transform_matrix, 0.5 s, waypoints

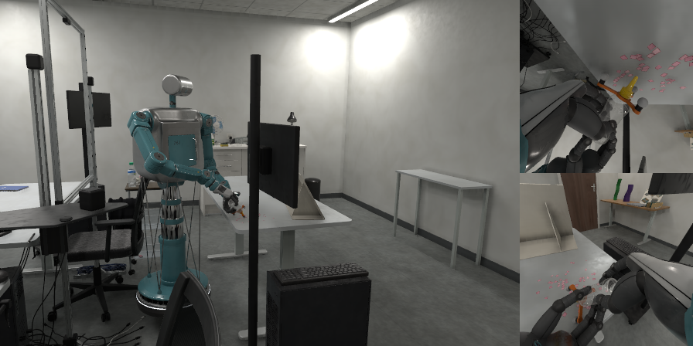R 453 84 109, -5 61 -79, 100 -1 -7, 20, tips 14 33 122, 24 65 124, 6 70 124. L 448 111 82, 97 -23 11, 5 61 79, 20, tips 15 -34 122, 23 -70 124, 5 -68 124. Base. Camera 1846 -1386 626, -62 76 -17, 77 63 1
right matrix: 0.049 0.997 -0.055 0.453 0.790 -0.005 0.613 0.084 0.611 -0.073 -0.788 0.109; gripper: 0.020; thumb: 0.014 0.033 0.122; index: 0.024 0.065 0.124; middle: 0.006 0.070 0.124
left matrix: 0.255 0.054 0.965 0.448 0.759 0.607 -0.235 0.111 -0.599 0.792 0.114 0.082; gripper: 0.020; thumb: 0.015 -0.034 0.122; index: 0.023 -0.070 0.124; middle: 0.005 -0.068 0.124
base: 0.000 0.000 0.000

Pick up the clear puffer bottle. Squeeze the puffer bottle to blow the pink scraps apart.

right matrix: 0.104 0.994 -0.028 0.446 0.793 -0.067 0.606 0.072 0.600 -0.085 -0.795 0.110; gripper: 0.023; thumb: 0.014 0.032 0.123; index: 0.024 0.067 0.125; middle: 0.006 0.072 0.125
left matrix: 0.289 0.086 0.953 0.441 0.738 0.615 -0.279 0.102 -0.610 0.784 0.114 0.083; gripper: 0.015; thumb: 0.015 -0.033 0.122; index: 0.023 -0.071 0.124; middle: 0.006 -0.069 0.124
